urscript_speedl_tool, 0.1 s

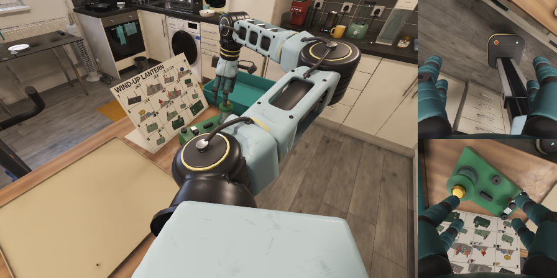R 52 370 617, -8 100 3, -33 0 -94, 70, tips 18 -43 131, 19 43 131, -19 43 131, -19 -43 131. L -303 279 -275, 0 100 0, 12 0 99, 112, tips 19 66 131, 19 -66 131, -19 -66 131, -19 66 131. Base. Head -83 44. Camera 623, 0 69 72, 100 0 0

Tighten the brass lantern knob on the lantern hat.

halt
